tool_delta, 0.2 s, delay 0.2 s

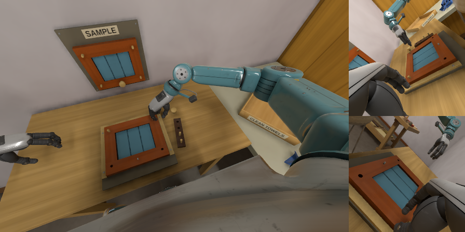R -66 465 316, -6 100 -2, -90 -6 -42, 10, tips 15 29 124, 15 64 126, 6 44 74. L -433 414 139, 11 99 9, -76 15 -64, 66, tips 15 -6 125, 21 -87 125, 4 -87 125. Base. Camera 1403, 0 82 57, 100 0 0

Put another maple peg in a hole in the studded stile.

R577449497501502475502t500499500i500502499m500500500 L500500500500500500499t500500500i500499500m499500500 B500500500
